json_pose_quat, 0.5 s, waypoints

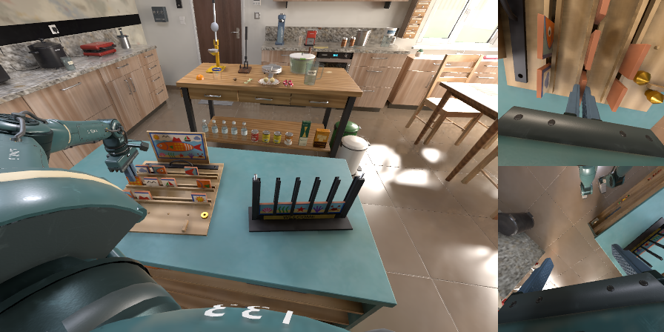R 320 -240 418, 0 0 -100, 0 100 0, 110. L 302 725 60, 0 0 -100, -86 -52 0, 7. Base. Head 34 40. Camera 100 48 578, 63 43 -64, 56 -83 0
{"right": {"position": [0.320, -0.240, 0.418], "rotation": [0.000, 0.000, -1.000, 0.000], "gripper": 0.110}, "left": {"position": [0.302, 0.725, 0.060], "rotation": [0.001, -0.871, 0.491, 0.002], "gripper": 0.007}, "base": [0.000, 0.000, 0.000], "head": [0.599, 0.700]}

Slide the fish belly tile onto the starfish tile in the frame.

{"left": {"position": [0.314, 0.693, 0.151], "rotation": [0.002, -0.874, 0.486, 0.002], "gripper": 0.000}, "head": [0.598, 0.700]}
